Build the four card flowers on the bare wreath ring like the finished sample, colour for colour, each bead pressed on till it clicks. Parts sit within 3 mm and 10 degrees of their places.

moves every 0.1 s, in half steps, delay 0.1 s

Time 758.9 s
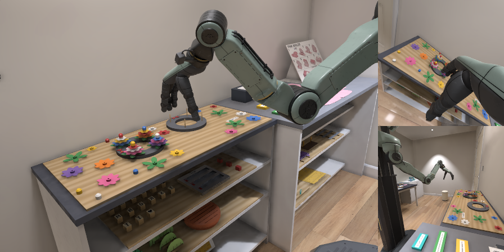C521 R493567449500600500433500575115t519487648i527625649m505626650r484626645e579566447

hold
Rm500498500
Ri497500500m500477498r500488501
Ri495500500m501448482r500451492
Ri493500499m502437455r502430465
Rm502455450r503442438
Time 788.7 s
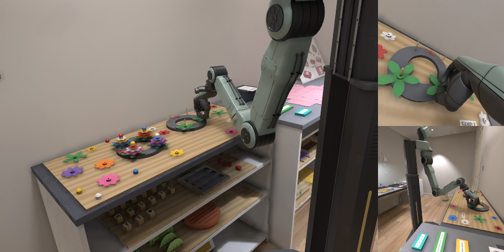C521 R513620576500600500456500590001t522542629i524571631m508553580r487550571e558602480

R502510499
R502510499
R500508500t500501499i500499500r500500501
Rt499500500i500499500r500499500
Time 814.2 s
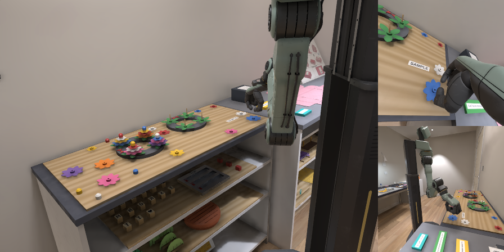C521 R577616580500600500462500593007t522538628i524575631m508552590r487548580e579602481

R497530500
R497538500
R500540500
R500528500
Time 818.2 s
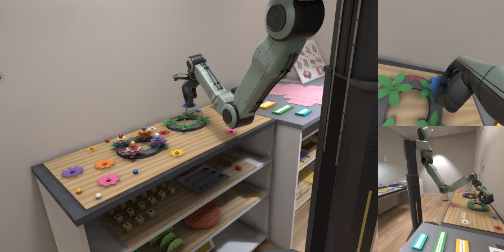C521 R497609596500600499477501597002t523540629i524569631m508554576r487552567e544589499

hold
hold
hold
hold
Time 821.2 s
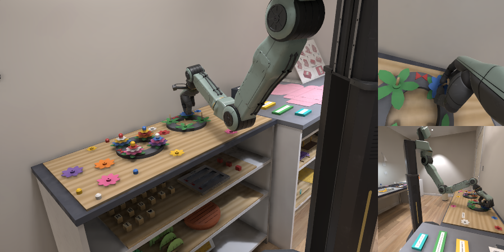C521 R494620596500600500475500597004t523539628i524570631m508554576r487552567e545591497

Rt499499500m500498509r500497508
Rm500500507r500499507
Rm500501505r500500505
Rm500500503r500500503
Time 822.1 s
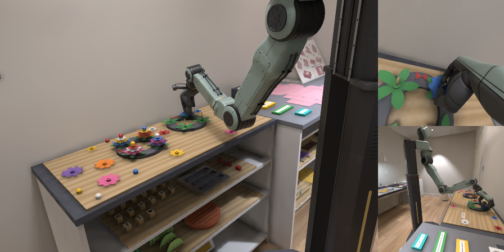C521 R494620596500600500475500597007t522537628i524575631m508552589r487548580e545591497

R477442467500496500500
R457454438500492500500
R444470420499492498500
R437486410499492498500
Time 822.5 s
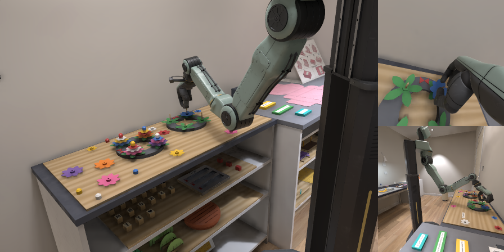C521 R489609589499600500472500596007t522537628i524575631m508552590r487548580e542591496

R435496407500490500500
R436498408500488500500
R438500407497488500500
R436500405497490500500
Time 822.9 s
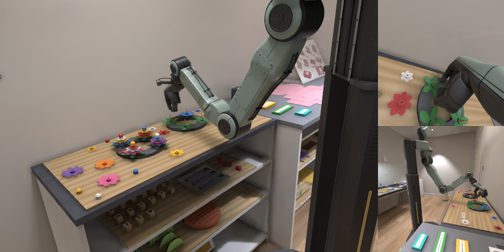C521 R475607569500600501465499594007t522537628i524575631m508552590r487548580e538594486

R435500407498490501500
R436500408500488500500
R438502407499488498500
R438500407498488501500
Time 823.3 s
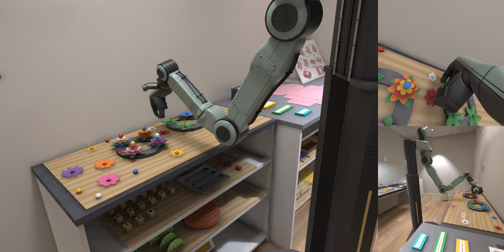C521 R461607549500600501458499591007t522537628i524575631m508552590r487548580e534596477

R437500410498488501500
R437500410498488501500
R436500408498488501500
R436500408499488498500
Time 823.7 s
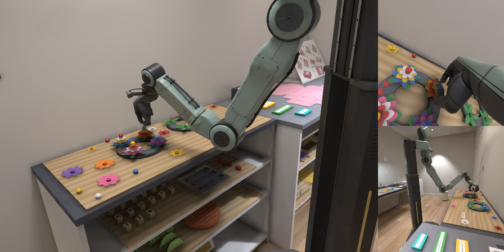C521 R447607528500600501450499587007t522537628i524575631m508552590r487548580e530597469

R436500408499488498500
R438500407498488501500
R438500407498490501500
R437502410498490501500
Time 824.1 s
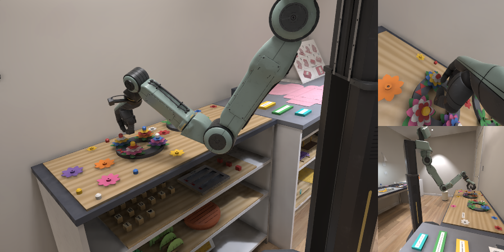C521 R435607510501600500443500582007t522537628i524575631m508552590r487548580e524595462

R437512410498490501500
R443524415498490501500
R459538438501492502500
R476546466501494502500
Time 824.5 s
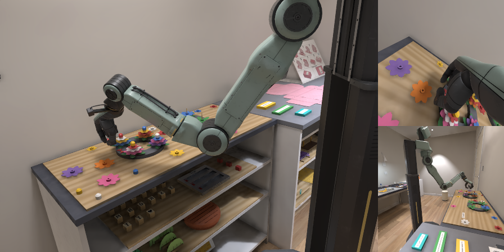C521 R420610488501600500437500577007t522537628i524575631m508552590r487548580e517592455

R492530489
R499510498
R501500502498500501500
hold
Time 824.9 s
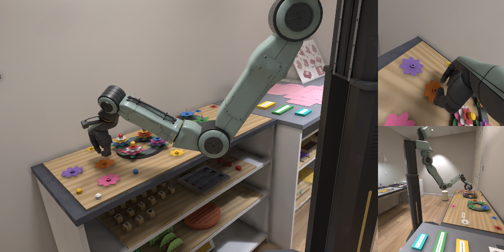C521 R417616483500600501434500576007t522537628i524575631m508552590r487548580e518593453

R501502502
R500516500
R500530500
R502538499
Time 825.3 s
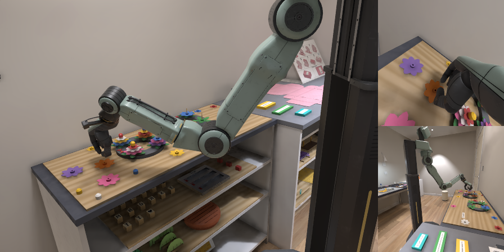C521 R417617483500600500434500576007t522537628i524575631m508552590r487548580e519593453

R503540500
R500530500
R500516500
R500504500
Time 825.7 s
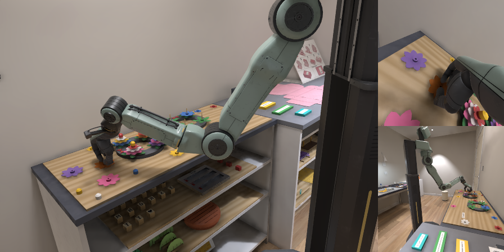C521 R417625483500600500434500576007t522537628i524575631m508552590r487548580e521595453

hold
Rt500501500i500497499
R500500500t500504500i501494499
Rt500504500
Rt500504500
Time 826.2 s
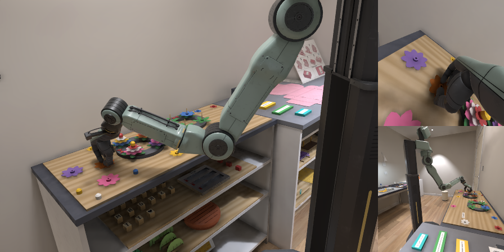C521 R417626483500600500434500576005t522539628i524572631m508552590r487548580e521595453

Rt500498500i500500501
Rt500500499i500498499m500500499r500500499
Rt501503498i501495498m500500496r500500497
Rt501506498i501494497r500500496
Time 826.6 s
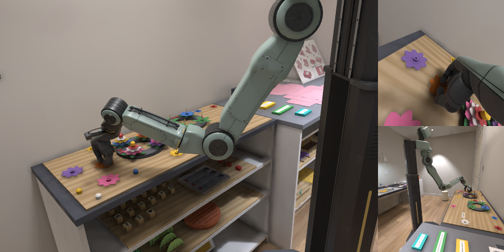C521 R417626483500600500434500576002t522540628i524570631m508552589r487548579e521595453

Rm500500496r500500496
Rm500500496r500500497
Rm500500496r500500497
Rm500500496r500500497
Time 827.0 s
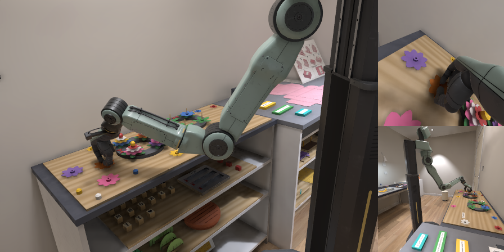C521 R417626483500600500434500576002t522540628i524569631m508552585r487548575e521595453

Rm500500496r500501497
R500498500m500500496r500501497
R500484500
R501466502m500501498r500501497
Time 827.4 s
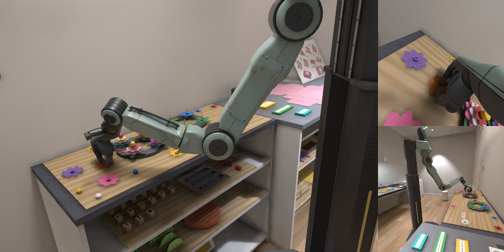C521 R417626483500600500434500576002t522540629i524569631m508552579r487549571e521595453

R510442510
R523424523
R542430539m500501499r500502499
R559448556
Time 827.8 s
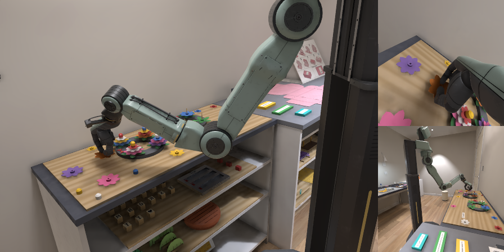C521 R419614486500600500434500576002t522540629i524569631m508553577r487550568e520594454

R570472568
R575490572
R576498574
R575500572
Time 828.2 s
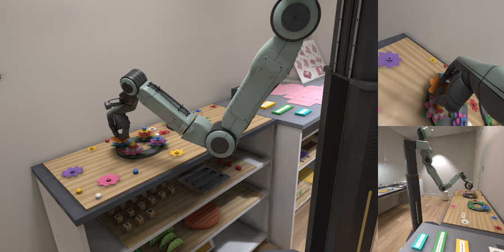C521 R434607499499600500434500575003t522540629i524569631m508554576r487552567e526597460

R575500572
R576500574
R576500574
R575500572
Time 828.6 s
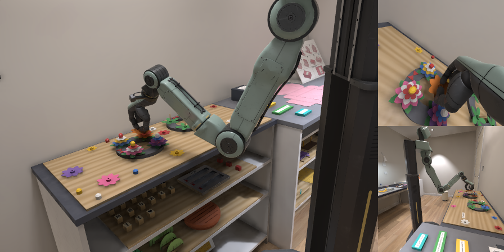C521 R448606514500600500434500575003t522540629i524569631m508554576r487552567e536600465

R575500572
R575500572
R575500572
R573500573502498499500
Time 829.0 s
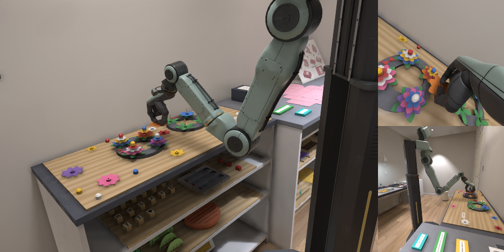C521 R467606532500600500434500575003t522540629i524569631m508554576r487552567e543602469

R573500573
R575500572
R575500572
R575500572
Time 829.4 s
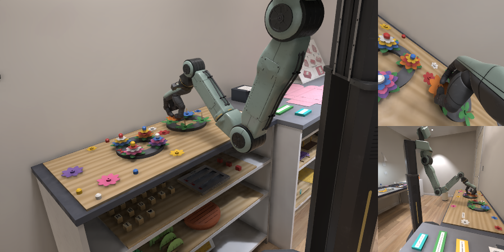C521 R483607548500600500433500575003t522540629i524569631m508554576r487552567e549602475

R575500572
R575500572
R574502571
R569506567
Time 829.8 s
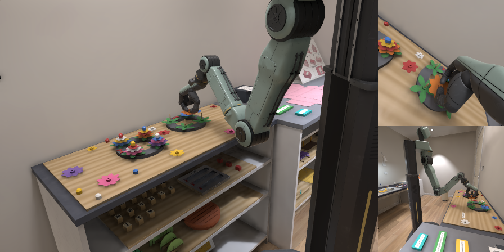C521 R500607564500600500433500575003t522540629i524569631m508554576r487552567e554600483

R552514549
R532516532
R515510514
R505502504
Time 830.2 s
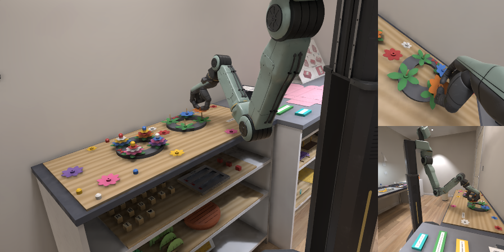C521 R512609576500600500433500575003t522540629i524569631m508554576r487552567e558599488

R500500500500500500500
hold
hold
R500504497
R500508497
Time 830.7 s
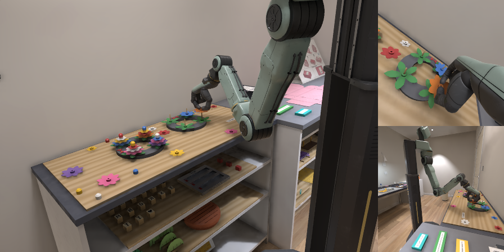C521 R512609576500600500434500575003t522540629i524569631m508554576r487552567e558599488

R500510500
R500510500
R500512500
R500512500
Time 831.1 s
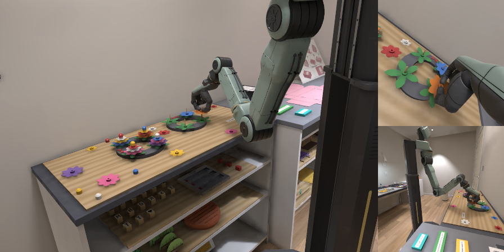C521 R512612576500600500434500575003t522540629i524569631m508554576r487552567e559599487

R500510500
R500510500
R500510500
R500510500
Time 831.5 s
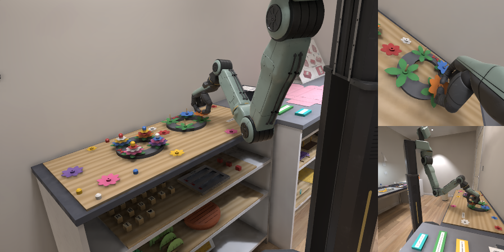C521 R512614576500600500434500575003t522540629i524569631m508554576r487552567e559600486

R499510498
R499510498
R500512500
R500512500
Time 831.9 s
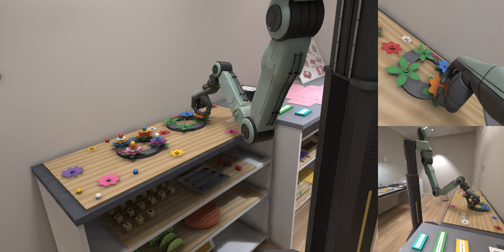C521 R512616576500600500434500575003t522540629i524569631m508554576r487552567e559600485

R502510499
R500510500
R500510500
R500510500t500505498i501496499
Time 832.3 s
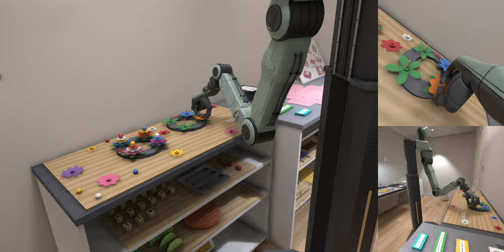C521 R512619576500600500434500575003t522540629i524569631m508554576r487552567e560601484

Rt500502499i500499499
Rt500499500i500501500
hold
Rt500498500i500501500
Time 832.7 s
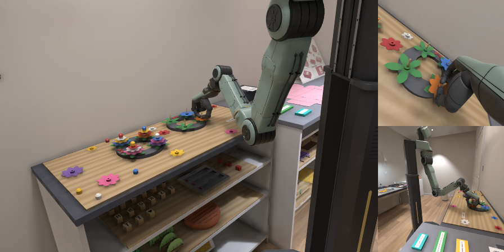C521 R512620576500600500434500575003t522540629i524570631m508554576r487552567e560601483

Rt500496500i499505500m500499505r500498504
Rt500498500m500500507r500497507
Rm500500507r500497508
Rm500500507r500499507
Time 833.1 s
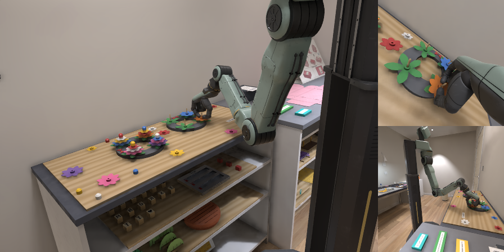C521 R512620576500600500434500575008t522537628i524574631m508553580r487550571e560601483

Rm500499506r500500505
Rm500500503r500500503
Rm500500502r500500502
Rm500500502
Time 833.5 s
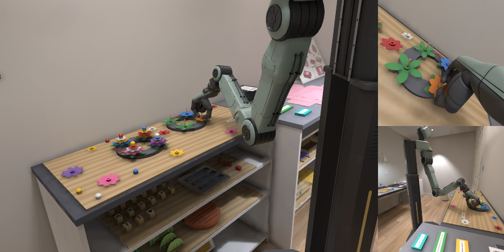C521 R512620576500600500434500575008t522537629i524575631m508553588r487549579e560601483

R500494500
R500472500
R497450495
R478444469500498500500
R459454438499496498500
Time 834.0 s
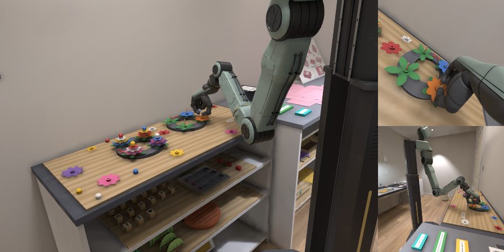C521 R512616576500600500434500575008t522537629i524575631m508553590r487549580e559600485

R446470418499496498500
R437486410500496500500
R436494408500494500500
R436498408498494501500
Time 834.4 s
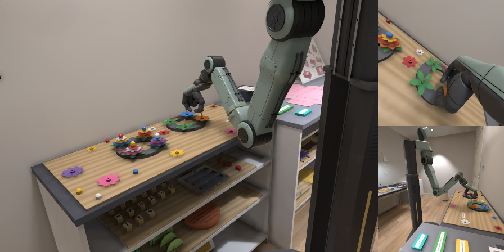C521 R501607559500600501432499573008t522537629i524575631m508553590r487549580e556602479

R436500408497496500500
R437500410497496500500
R437500410498494501500
R436500408498494501500
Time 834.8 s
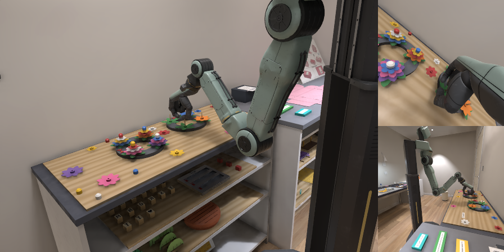C521 R487607539501600500429500571008t522537629i524575631m508553590r487549580e553604470

R438502407498494501500
R437500410498494501500
R437500410498494501500
R437500410498494501500
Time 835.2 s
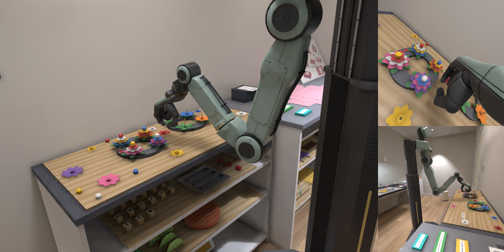C521 R473607519500600500426500567008t522537629i524575631m508553590r487549580e551605462

R436500408500494500500
R436500408500494500500
R437500410498494501500
R437500410498494501500
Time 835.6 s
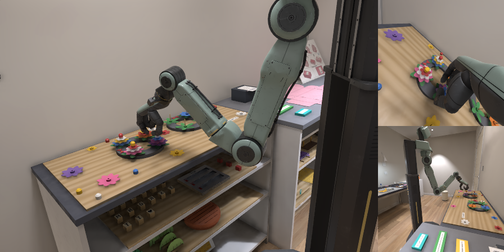C521 R461607501501600501424500565008t522537629i524575631m508553590r487549580e546605457

R437500410498494501500
R436498408498494501500
R436500408498494501500
R437502410498494501500
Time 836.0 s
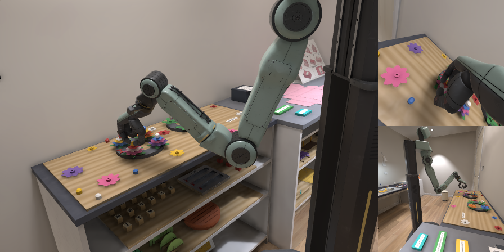C521 R445607478500600500421500561008t522537629i524575631m508553590r487549580e538603452

R438512411
R443524418498496501500
R460538440
R478546464
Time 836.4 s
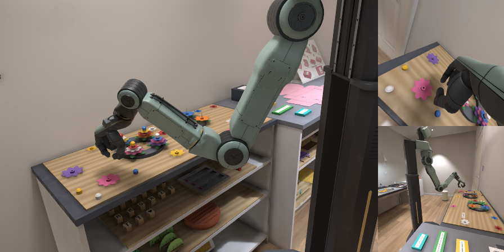C521 R431610459501600500419500558008t522537629i524575631m508553590r487549580e530599446

R491530487500498503500
hold
hold
hold
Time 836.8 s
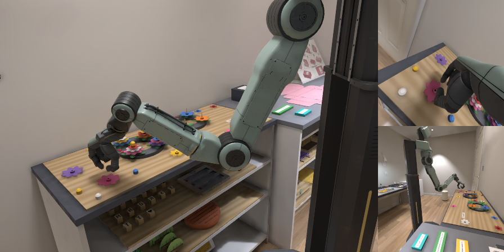C521 R428616454500600500418500557008t522537629i524575631m508553590r487549580e531600444

R500518500
R500534500
R501540502
R500538500500500500500
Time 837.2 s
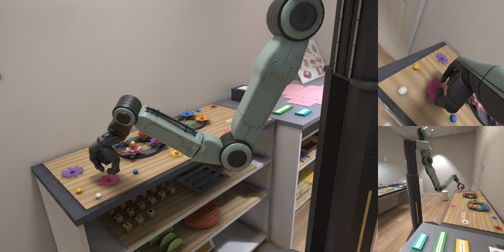C521 R428620454500600500418500557008t522537629i524575631m508553590r487549580e533601444

R500530500
R500516500
hold
hold
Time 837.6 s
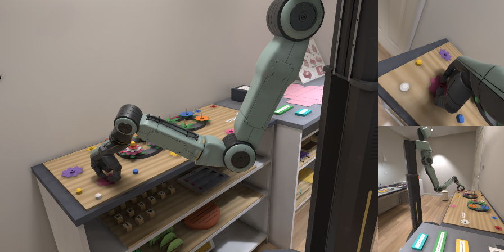C521 R428626454500600500418500557008t522537629i524575631m508553590r487549580e535602445

R500500500t500501500i500498500
Rt500504500i501495500
Rt500504500i501495500
Rt500504500i500496500
Ri500498500
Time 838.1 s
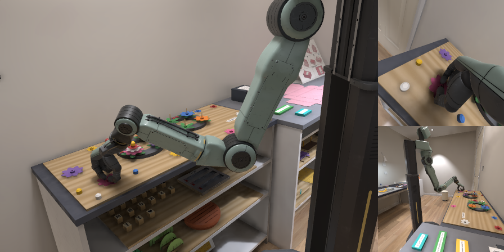C521 R428626454500600500418500557003t522540629i524571631m508553590r487549580e535602445

Rt500499500i500498499
Rt501501498i501496497m500500497r500500498
Rt501503498i501494497m500499496r500500496
Ri501496498
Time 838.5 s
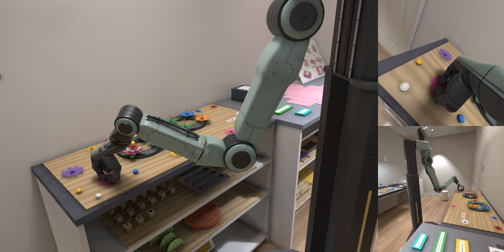C521 R428626454500600500418500557002t522540629i524569630m508553589r487549579e535602445

Rt500506498i501495498m500500496r500500497
Rt500504499i501497499m500500496r500500497
Rt500502499i500498500m500500496r500500497
Rm500500497r500501497
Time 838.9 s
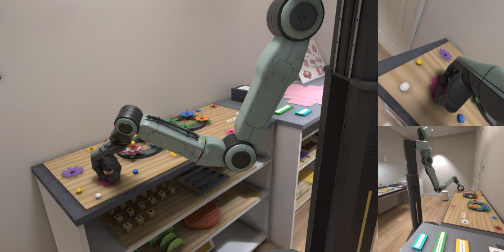C521 R428626454500600500418500557001t522540629i525569630m508552583r487549574e535602445

R500498500m500501498
R501484502
R502464506t500503499i501497498
R509442523
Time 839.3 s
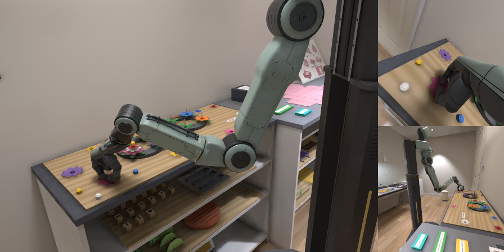C521 R428625454500600500418500557002t522540628i524569631m508553580r487550572e535601445

R516428545500498500500
R525436570m500500501
R531452590t500504499i500496499
R535472600t500505498i500496498m500500499r500501499
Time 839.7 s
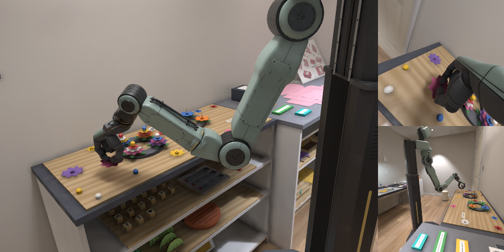C521 R432611464499600500417499556002t522540629i525569631m508553580r487550572e532600448

R537484601i500495498m500500497r500501498
R538492600502498499500t500506497m500500497r500501497
R537496601i501494497m500501497
R538500603500498500500t501506497r500501498
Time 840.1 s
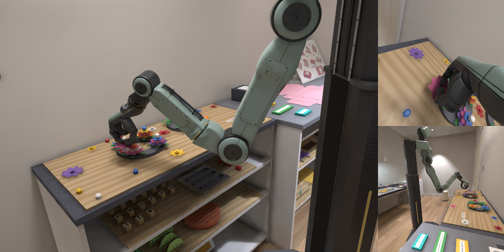C521 R439607483499600500417500556002t522540629i524569631m508553579r487551570e534601456

R538500603
R538500603502500499500m500500499
R538500603502498499500
R538500603
